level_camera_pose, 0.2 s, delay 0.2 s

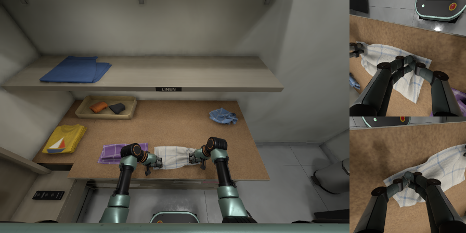R 109 772 303, -37 93 5, -92 -37 10, 0, tips 0 -7 145, 12 1 145, -12 5 146. L -88 773 279, 48 88 6, -87 48 -11, 0, tips 0 11 143, 12 3 144, -12 4 144. Base. Head 0 50. Camera 1594, 0 77 64, 100 0 0
R527693326463593505408463510000t500500500i500500500m500500500 L478693320548588506413548489000t500500500i500500500m500500500 B500500500 E500500

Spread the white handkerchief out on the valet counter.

R529693326466594504407466511034t500479500i500525502m500521500 L477693320545589505411545488031t500517502i500474502m500470502
